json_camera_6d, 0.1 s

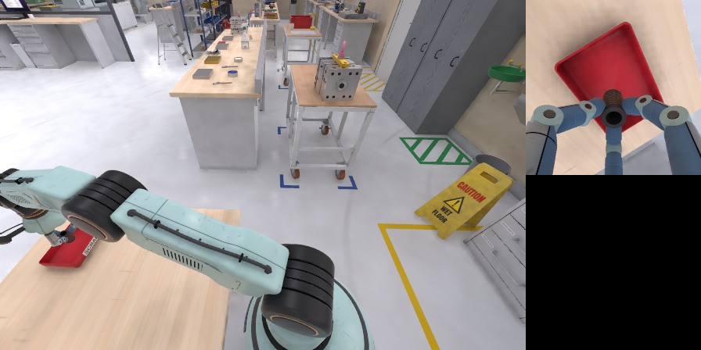R -658 196 667, -21 65 73, -47 -72 51, 21, tips 0 -18 146, 16 9 146, -16 10 146. Base. Head -66 45. Camera 1567, 0 -71 -70
{"arm": {"position": [-0.658, 0.196, 0.667], "rotation": [-0.858, 0.233, -0.458, -0.469, -0.722, 0.509], "gripper": 0.021, "thumb": [0.000, -0.018, 0.146], "index": [0.016, 0.009, 0.146], "middle": [-0.016, 0.010, 0.146]}, "base": [0.000, 0.000, 0.000], "head": [-1.156, 0.777]}

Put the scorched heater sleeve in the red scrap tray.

{"arm": {"position": [-0.658, 0.195, 0.666], "rotation": [-0.857, 0.232, -0.460, -0.468, -0.723, 0.508], "gripper": 0.007, "thumb": [0.000, -0.008, 0.140], "index": [0.001, 0.000, 0.138], "middle": [0.000, 0.002, 0.138]}, "base": [0.000, 0.000, 0.000], "head": [-1.156, 0.777]}
